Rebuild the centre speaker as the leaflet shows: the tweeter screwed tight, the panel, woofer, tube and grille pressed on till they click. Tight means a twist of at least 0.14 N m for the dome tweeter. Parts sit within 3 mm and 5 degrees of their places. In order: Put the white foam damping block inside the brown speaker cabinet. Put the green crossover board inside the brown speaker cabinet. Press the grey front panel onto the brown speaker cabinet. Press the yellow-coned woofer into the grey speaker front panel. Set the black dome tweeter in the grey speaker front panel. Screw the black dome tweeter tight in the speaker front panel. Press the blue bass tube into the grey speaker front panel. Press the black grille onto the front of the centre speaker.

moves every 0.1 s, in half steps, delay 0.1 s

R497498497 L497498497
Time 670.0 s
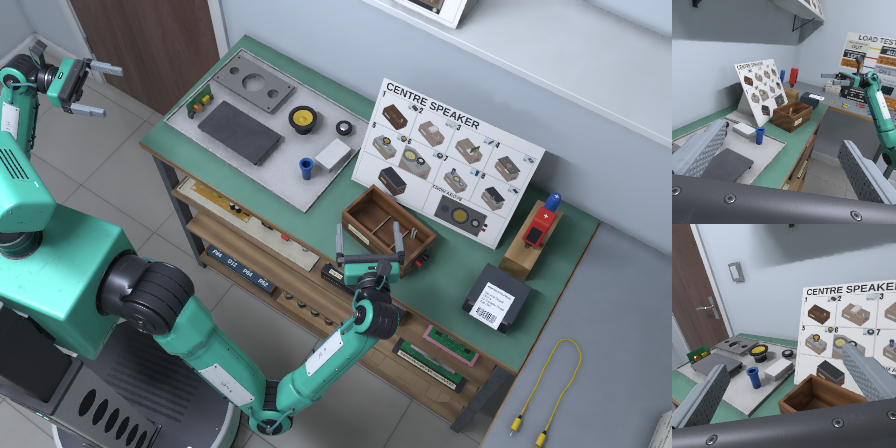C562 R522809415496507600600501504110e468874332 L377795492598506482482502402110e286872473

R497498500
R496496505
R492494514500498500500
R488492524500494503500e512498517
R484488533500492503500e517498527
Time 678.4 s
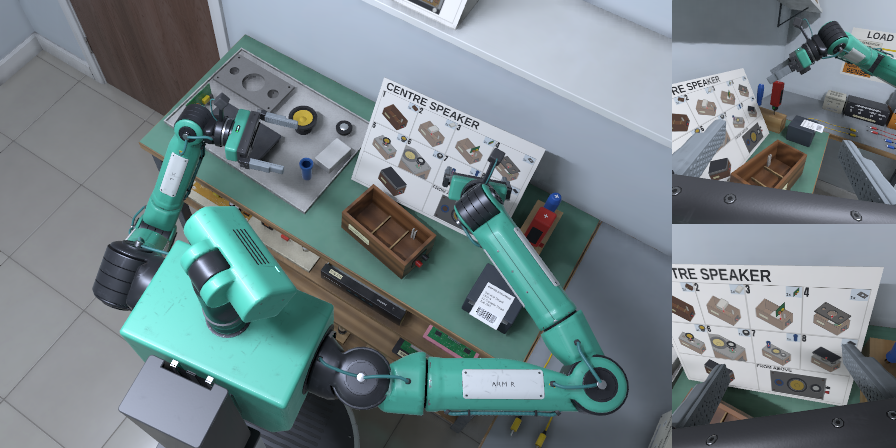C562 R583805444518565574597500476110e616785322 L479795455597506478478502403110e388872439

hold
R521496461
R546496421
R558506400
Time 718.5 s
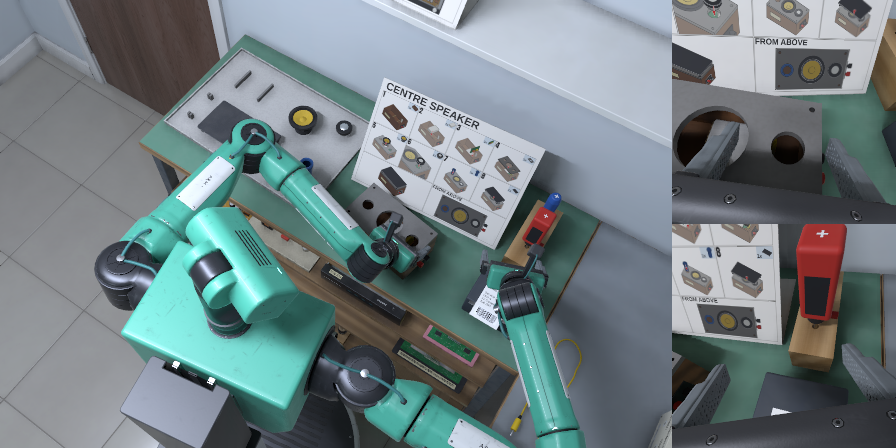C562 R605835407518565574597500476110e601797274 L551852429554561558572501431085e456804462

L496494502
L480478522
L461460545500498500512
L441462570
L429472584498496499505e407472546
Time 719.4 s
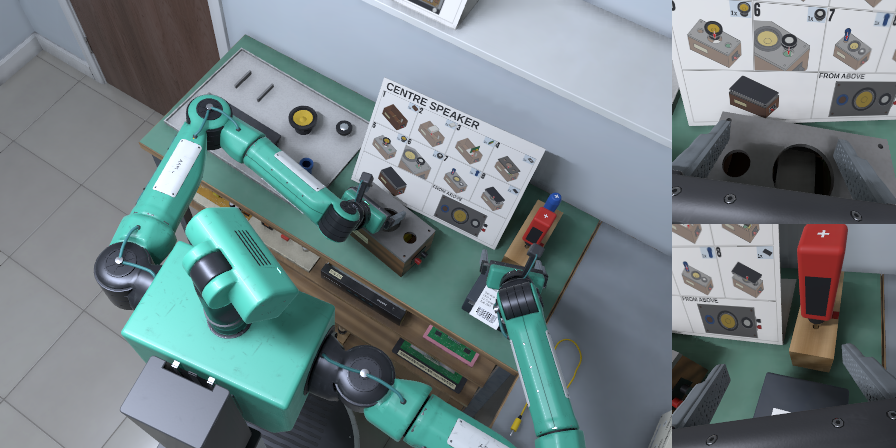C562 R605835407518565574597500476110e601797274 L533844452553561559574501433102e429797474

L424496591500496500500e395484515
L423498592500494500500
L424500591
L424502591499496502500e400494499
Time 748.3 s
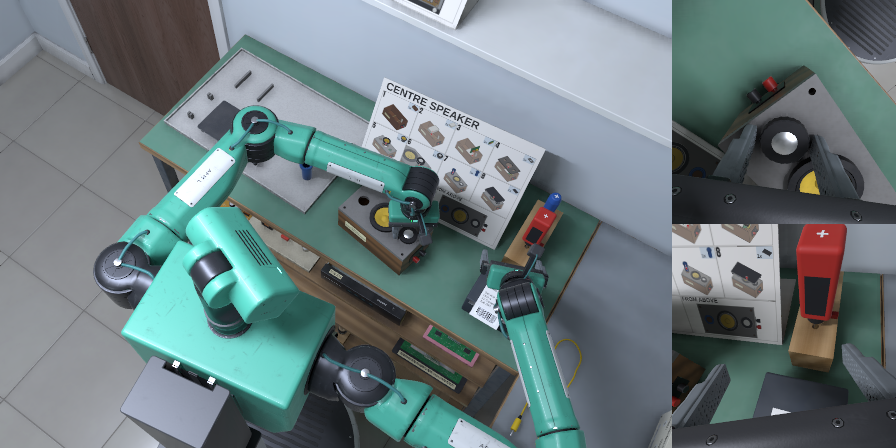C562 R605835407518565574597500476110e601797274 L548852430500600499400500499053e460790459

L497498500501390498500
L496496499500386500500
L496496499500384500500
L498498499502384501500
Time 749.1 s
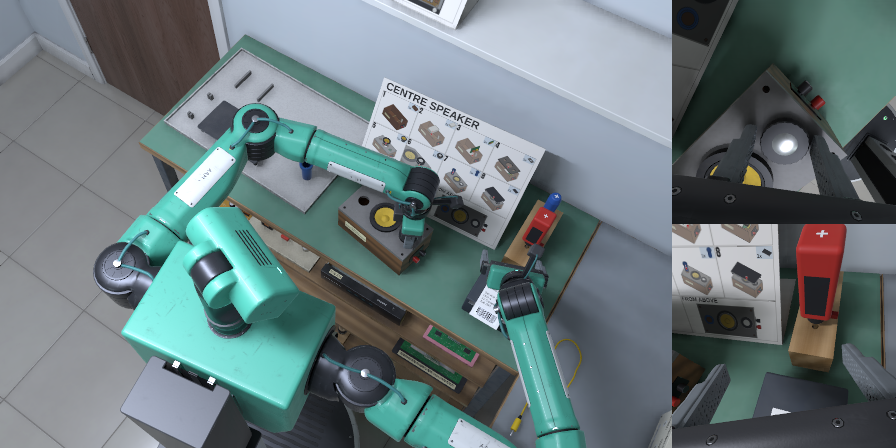C562 R605835407518565574597500476110e601797274 L549852430500600500496500400053e460787459

hold
L498498499500500500496
hold
L498498499500500500496
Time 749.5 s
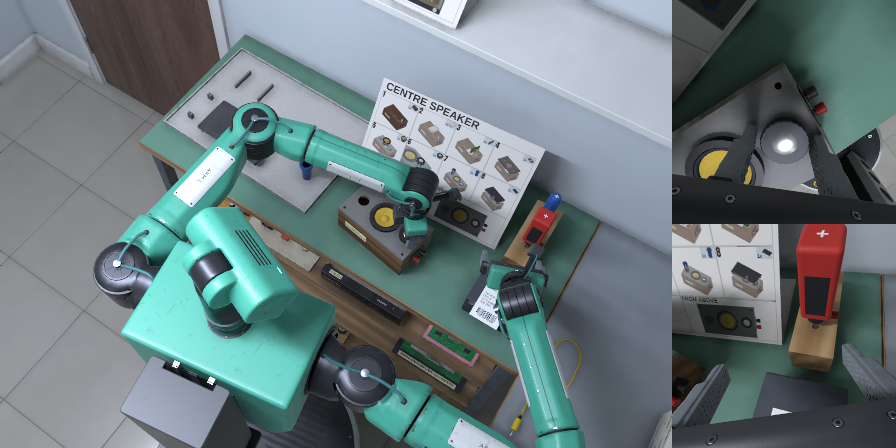C562 R605835407518565574597500476110e601797274 L548852430500600500508500400049e460787459

hold
L497498500500500500496
hold
L497498500500508500500
L497498500500546500500
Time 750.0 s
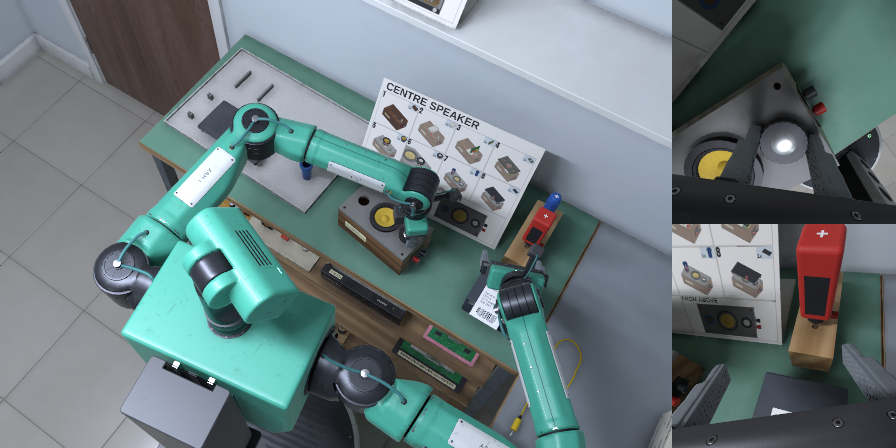C562 R605835407518565574597500476110e601797274 L548852430500600500508500400045e460787459

L497498500500588500500
L496500499498612499500
L496500499498616499500
L496500499498618499500
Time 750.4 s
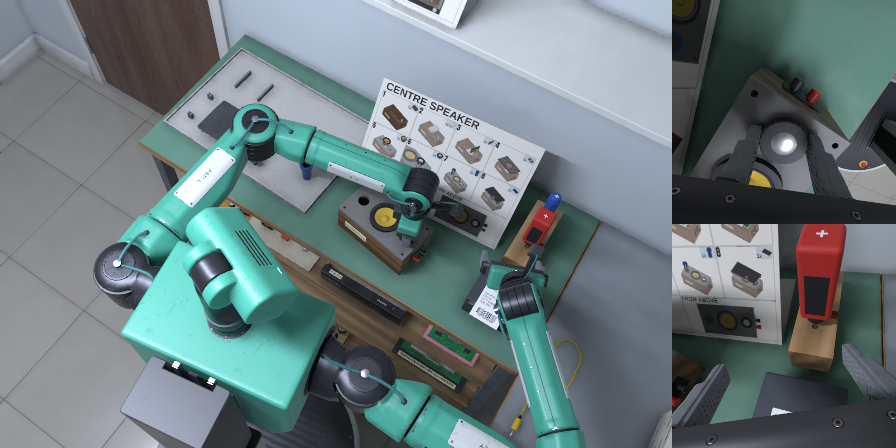C562 R605835407518565574597500476110e601797274 L548852430500600500458500409045e460788459

L497500500499616502500
L497500500499616502500
L497500500500608500500
L497498500500568500500
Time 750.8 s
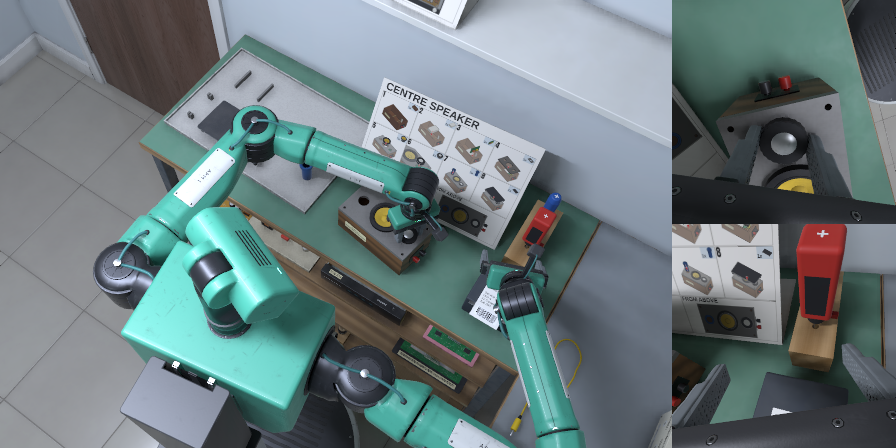C562 R605835407518565574597500476110e601797274 L548852430500600500404500471045e460789459

L497498500500526500500
hold
L497498500500500500500
L498498499500500500515
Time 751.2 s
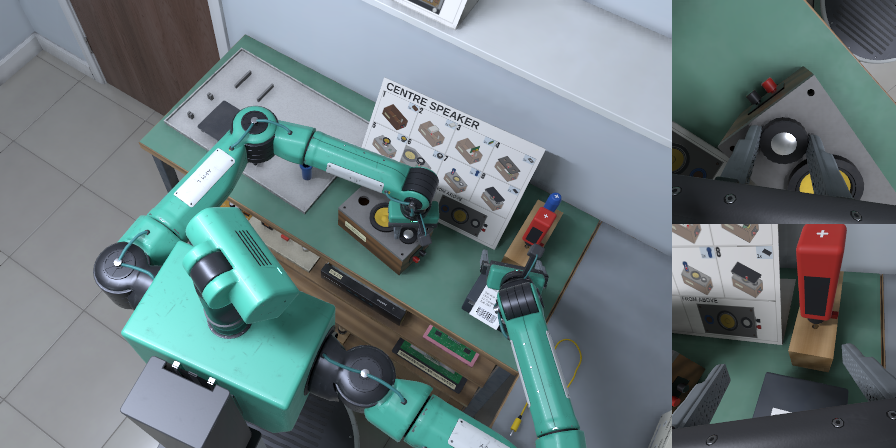C562 R605835407518565574597500476110e601797274 L548852430500600500400500502045e460790459

L498498499500500500508
hold
hold
L497498497500492500500
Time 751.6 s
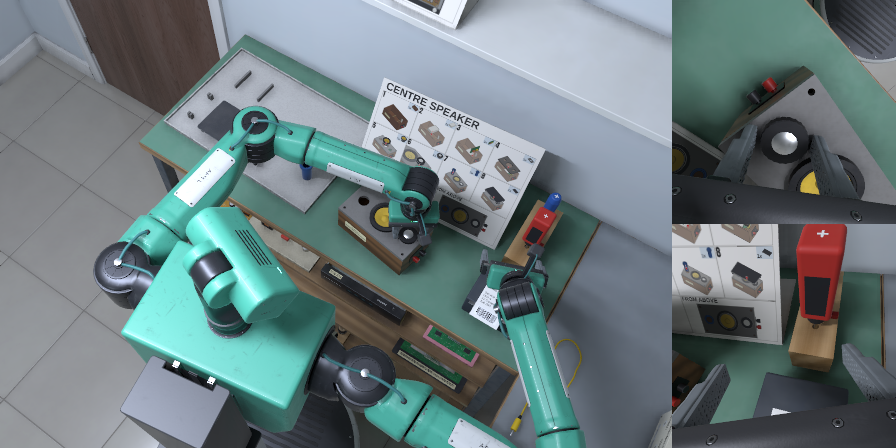C562 R605835407518565574597500476110e601797274 L548852430500600499400500502053e460790459

L497498500500452500500
L497498500500410500500
L497496500501390498500
L497496500503386500500e503488497
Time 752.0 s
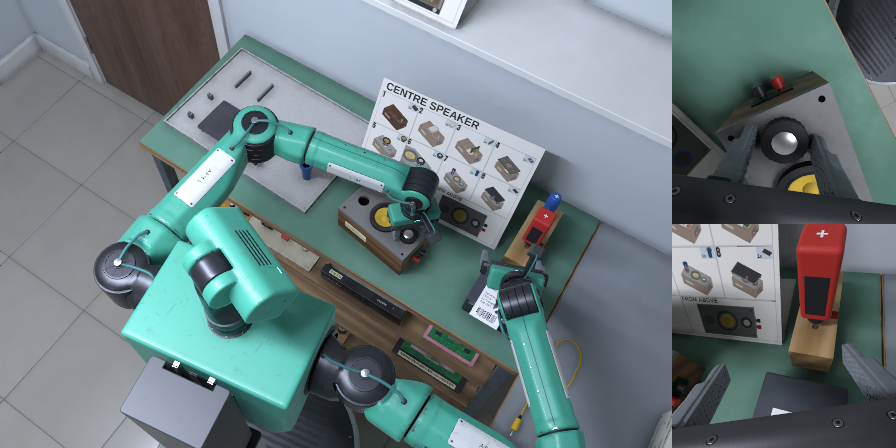C562 R605835407518565574597500476110e601797274 L548852430500600499405500470053e460790459

L497498500502386501500
L498498499500384500500
L497498497501384498500
L496496499501392498500
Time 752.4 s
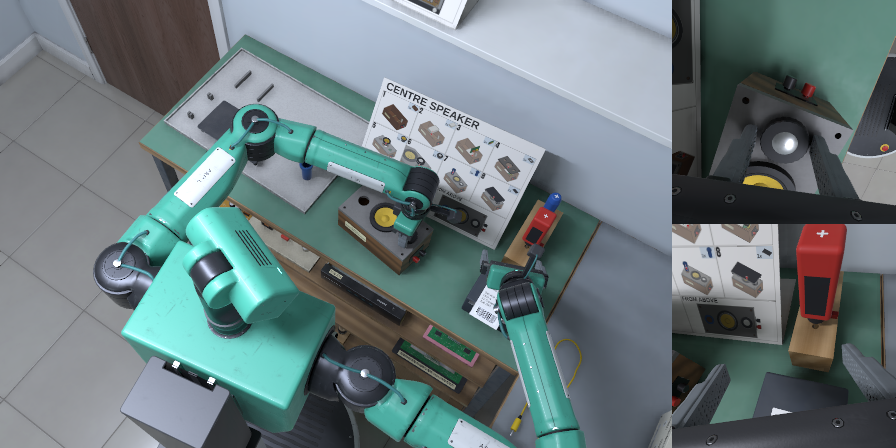C562 R605835407518565574597500476110e601797274 L549852430500600500458500409053e460788459

L497496500500432500500
L498498499500474500500
hold
L497498497500500500496
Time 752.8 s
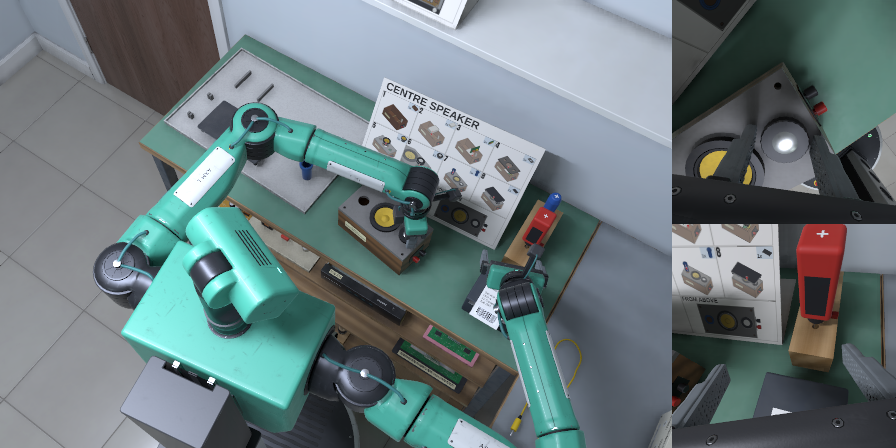C562 R605835407518565574597500476110e601797274 L548852430500600500508500400053e460786459

hold
L497498500500500500496
hold
L497498500501500498496
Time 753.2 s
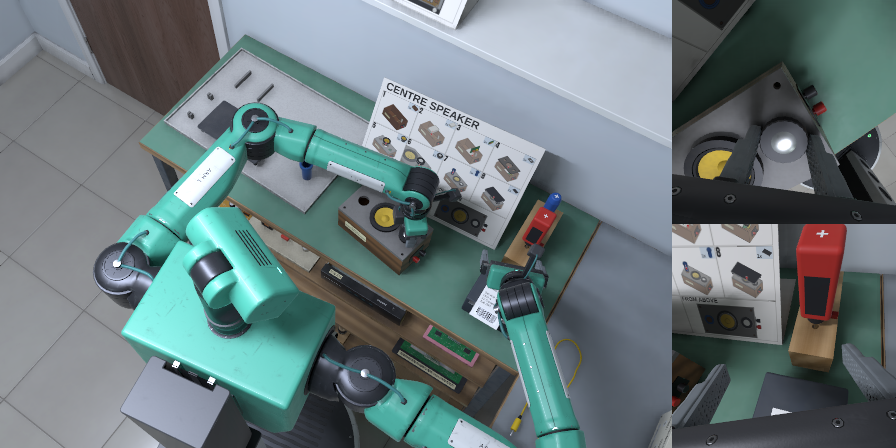C562 R605835407518565574597500476110e601797274 L548852430500600500508500400046e460786459

hold
L497498500500508500500
L497498500500546500500
L497498500500588500500
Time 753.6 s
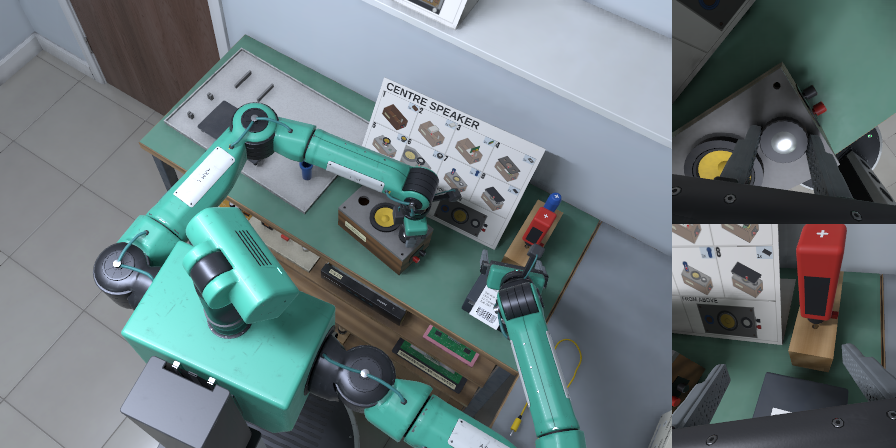C562 R605835407518565574597500476110e601797274 L548852430500600500506500400045e460787459

L497500500500610500500
L497500500500616500500
L498500499498616499500
L498500499498616499500
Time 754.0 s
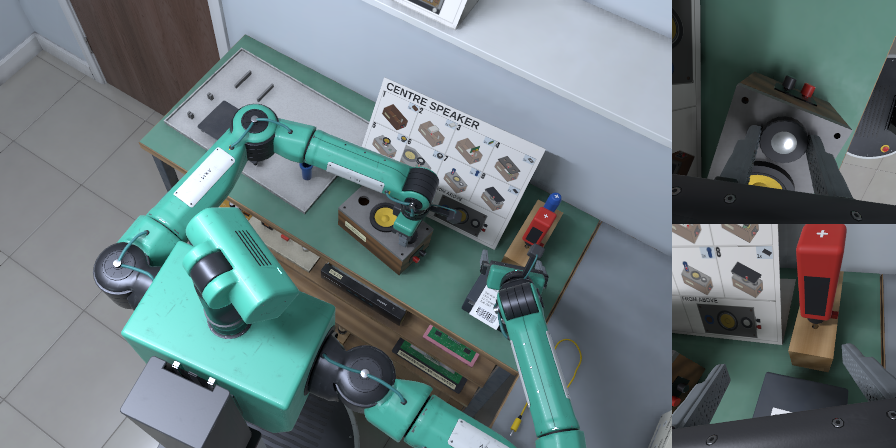C562 R605835407518565574597500476110e601797274 L548852430501600500440501420045e460788459

L498500499500616500500
L497500500500610500500
L497498500500570500506
L498498499500528500500
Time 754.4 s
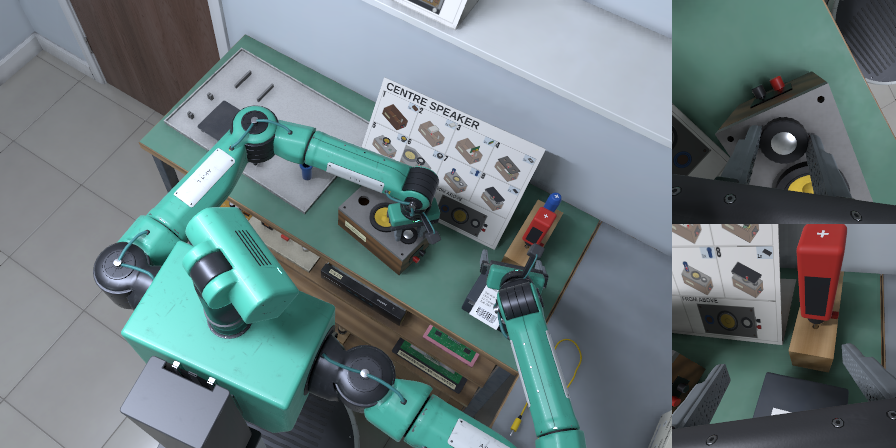C562 R605835407518565574597500476110e601797274 L548852430500600500401500489045e460790459

hold
hold
hold
hold
L497498497500502500514
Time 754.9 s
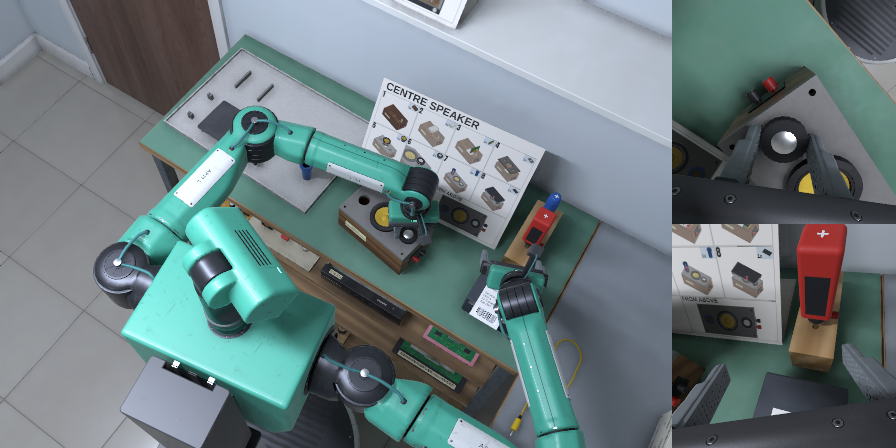C562 R605835407518565574597500476110e601797274 L548852430500600500400500500045e460790459

L497498497500502500508
hold
hold
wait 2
L488478506496492499500
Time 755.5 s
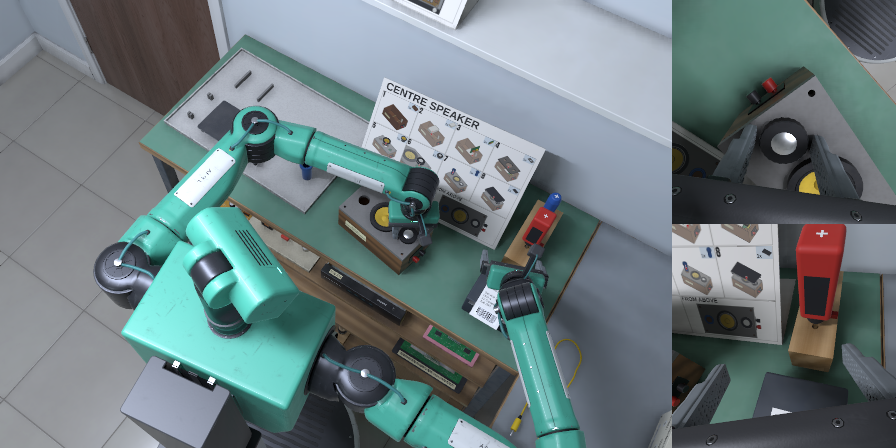C562 R605835407518565574597500476110e601797274 L548852430500600500400500501053e460790459

L476460514491484498500
L460460524488474498500
L451476529486468499505
L447484534484466497500
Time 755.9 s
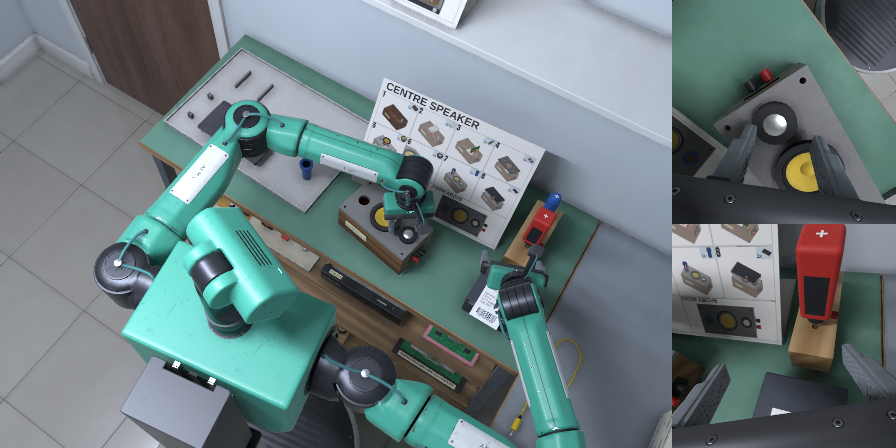C562 R605835407518565574597500476110e601797274 L544846433501600495400501491053e454788463

L447488534483466496500
L448488533484464495500
L448490533484464495500
L447492534485464493500e422512527
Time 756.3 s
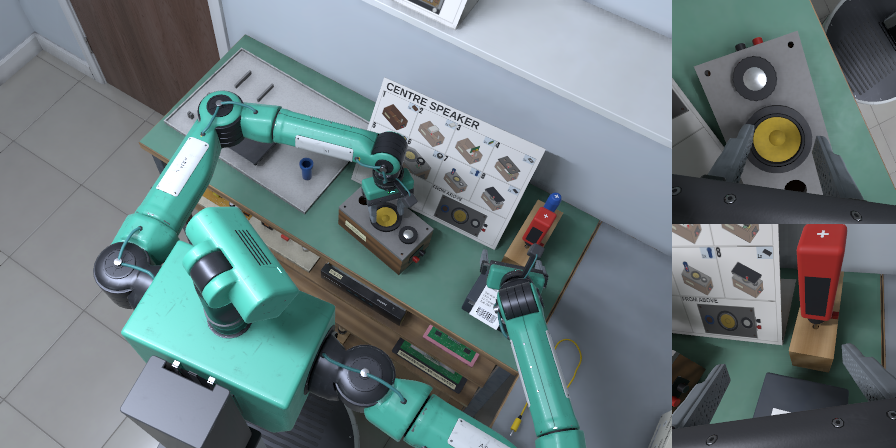C562 R605835407518565574597500476110e601797274 L534844440507598484406501466058e439790470

Re502500501 L450494534485466493500e421510521
L450494534485466490500
L450496537485466490500
L449494538488464490500
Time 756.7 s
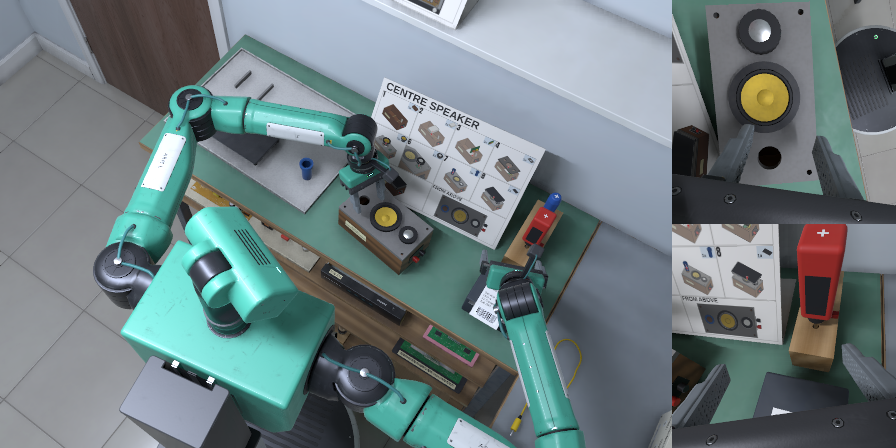C562 R605835407518565574597500476110e601797274 L524843447517595476418500443058e422793476

L450498537489464488500
L450498537490466487500
L450498537490466487500
L450500539490466487500
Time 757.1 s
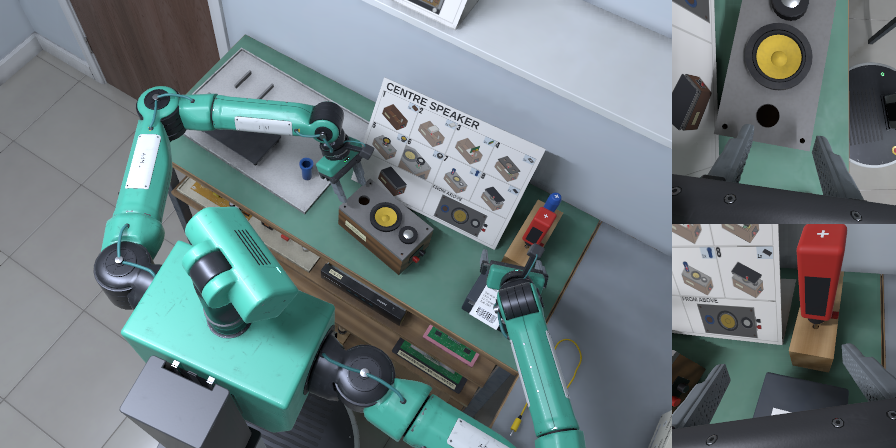C562 R605835407518565574597500476110e601797274 L514842456532591474435501424058e403797478

L450500539491464485500
L450502539491464485500
L450502539493466484500
L452502541494466485500
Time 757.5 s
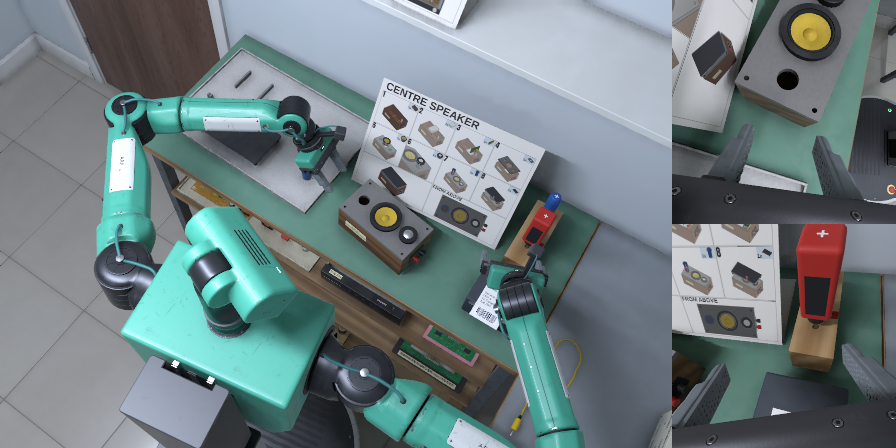C562 R605835407518565574597500476110e601797274 L504842464547585478456500410058e385801476

L449504541495464483500
L450504542495464483500e422510473
L448504543498466483500e424508470
L449504544500466484500e430506469
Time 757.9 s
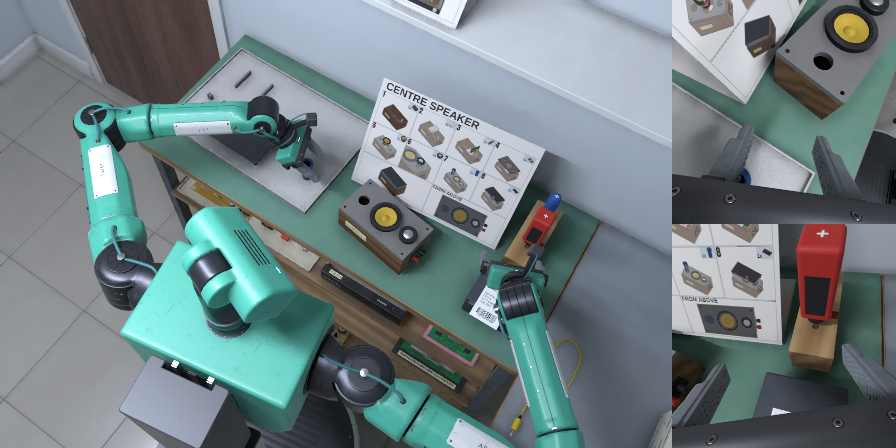C562 R605835407518565574597500476110e601797274 L494843473561578488481500402058e368804471

L448508543500464484500e434508467
L450508542501464483500
L453508539501468483500
L467504525502480488500
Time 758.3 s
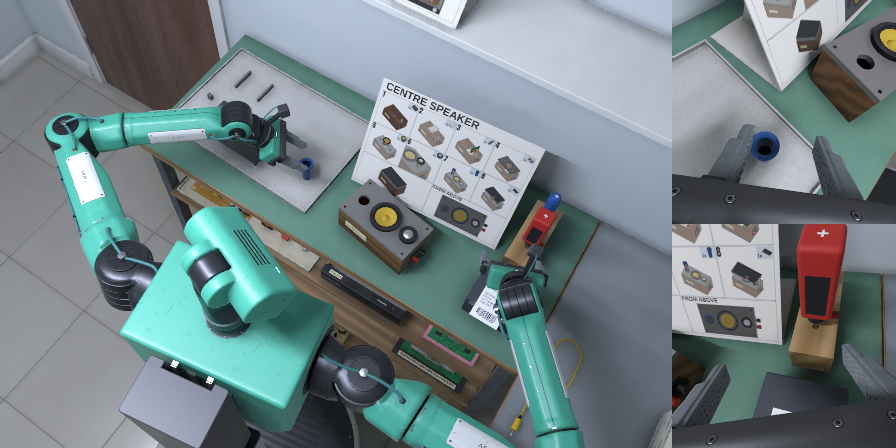C562 R605835407518565574597500476110e601797274 L484845482571570505506500400058e353805464

hold
hold
hold
hold
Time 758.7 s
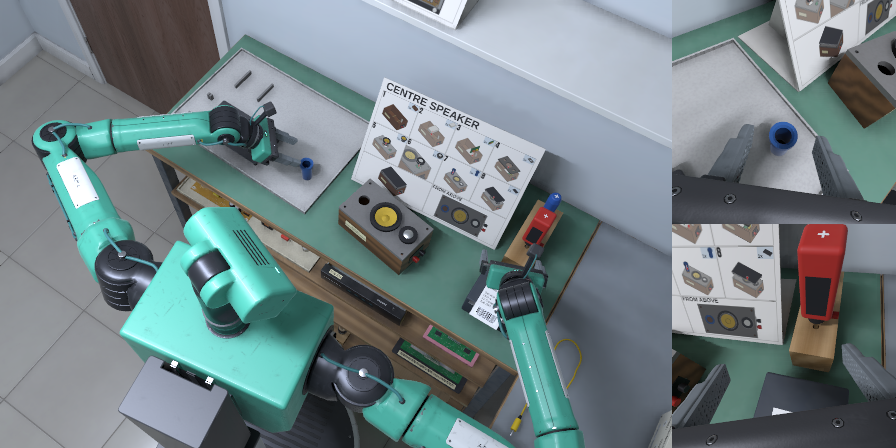C562 R605835407518565574597500476110e601797274 L480845486574567511515500401058e348806461

L513516500
L524534502
L530544501
L526540500
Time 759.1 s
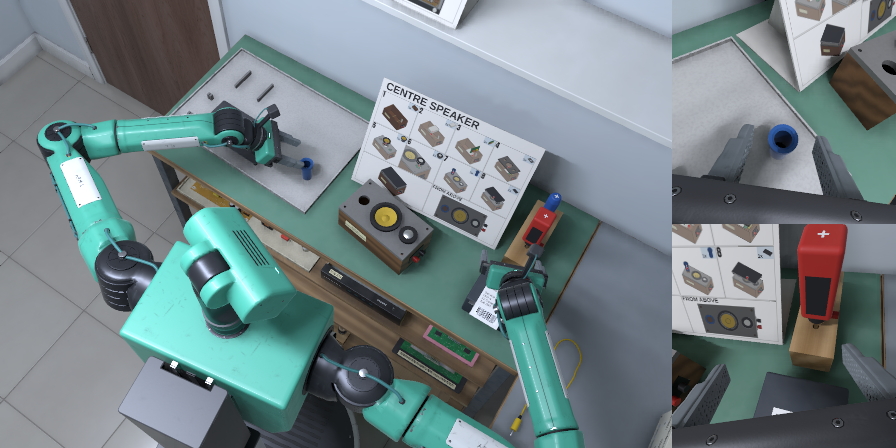C562 R605835407518565574597500476110e601797274 L483849486574567511515500401058e351808463

L518534499
L508526499
L503514497
hold
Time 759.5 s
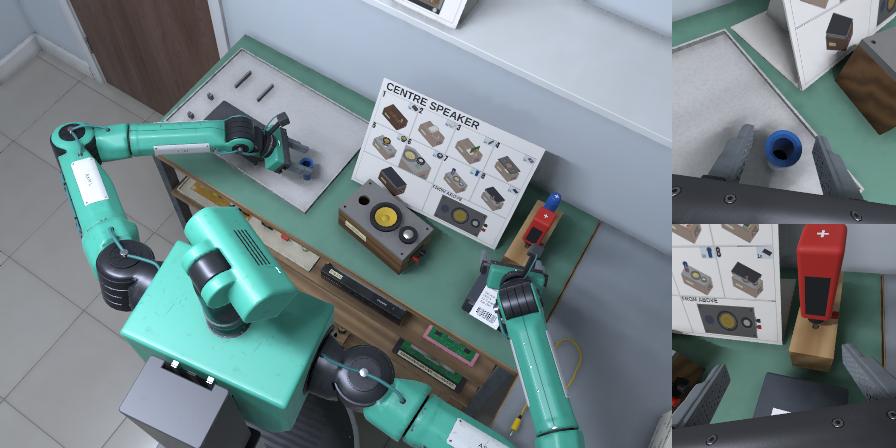C562 R605835407518565574597500476110e601797274 L487856486574567511515500401058e355812464

L498498499
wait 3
L498496499500500500495
hold
hold
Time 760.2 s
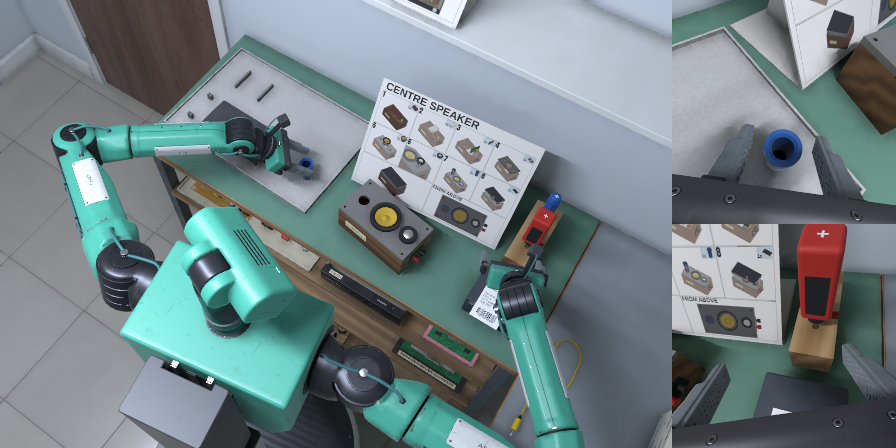C562 R605835407518565574597500476110e601797274 L488857486574567511515500401057e356812464

L498498499500500500495
hold
L498498499500500500495
hold
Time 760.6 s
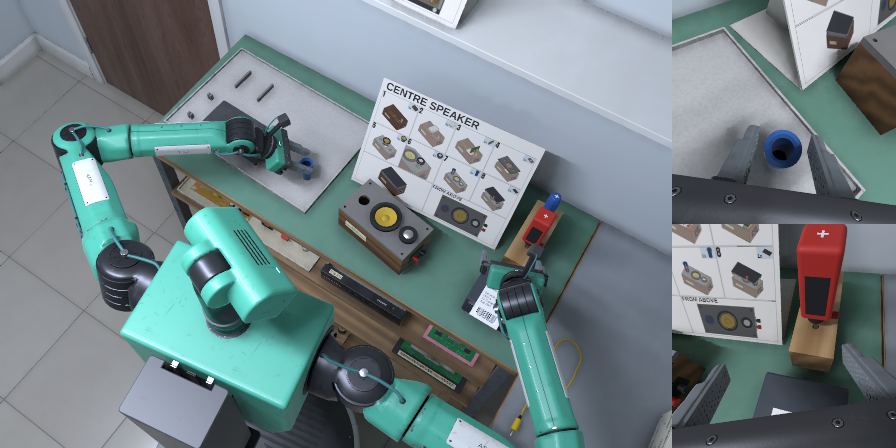C562 R605835407518565574597500476110e601797274 L488857486574567511515500401048e356812464

L498498499500500500495
hold
L497498500500500500495
hold
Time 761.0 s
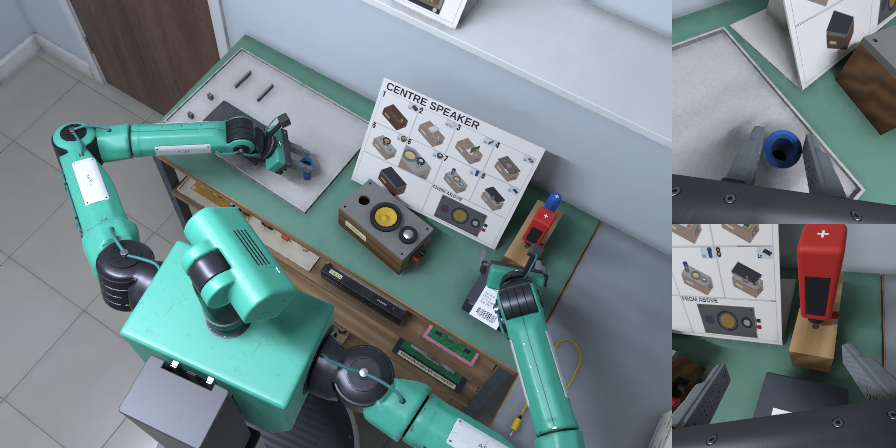C562 R605835407518565574597500476110e601797274 L488857486573567511515500401038e356812464

L498498499500498500495
hold
hold
hold
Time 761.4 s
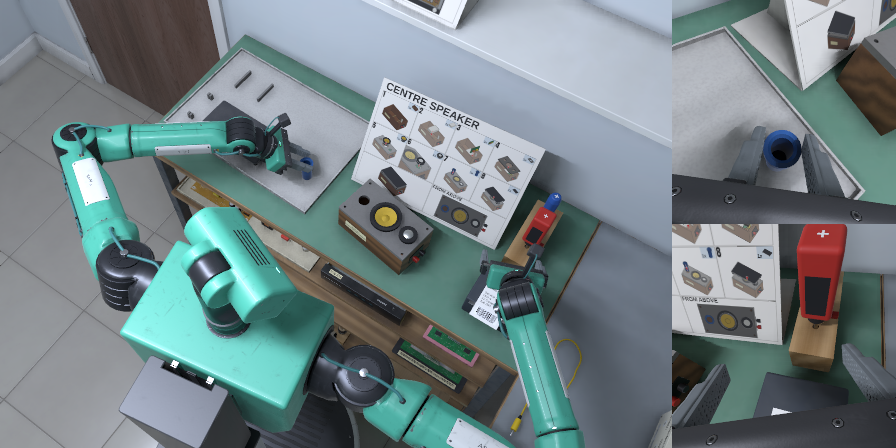C562 R605835407518565574597500476110e601797274 L488857486573567511515500401036e356812464

L498474499e502482504
L500448497
L507428488
L520424472
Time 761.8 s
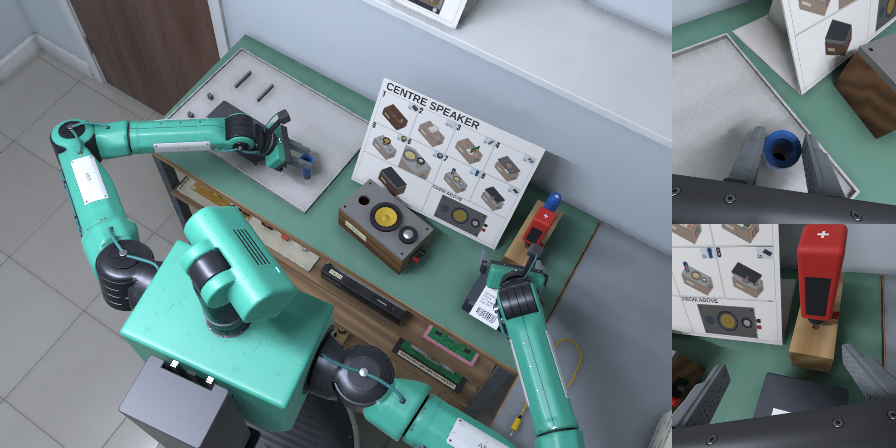C562 R605835407518565574597500476110e601797274 L488852486573567511515500401036e356809465

L536422452
L549428436
L559438424
L564454418e573482531
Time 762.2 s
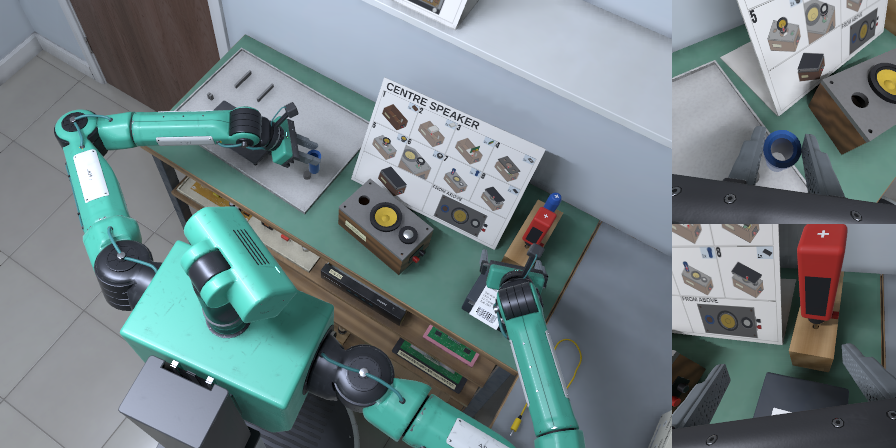C562 R605835407518565574597500476110e601797274 L494837477573567511515500401036e361805468

L567468410e583488531
L568480409501502498500e588496528
L568494409e598508522
L563502415e593510519
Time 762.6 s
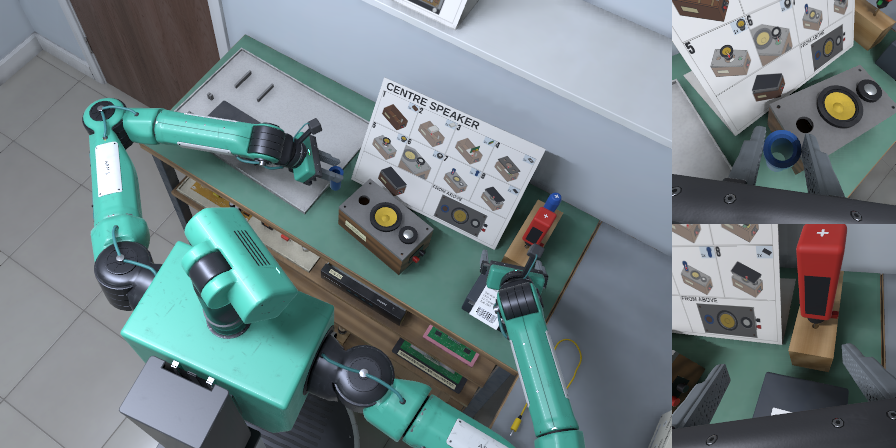C562 R605835407518565574597500476110e601797274 L508830459573567511515500401036e378802474

L540504445
L512500479
hold
hold
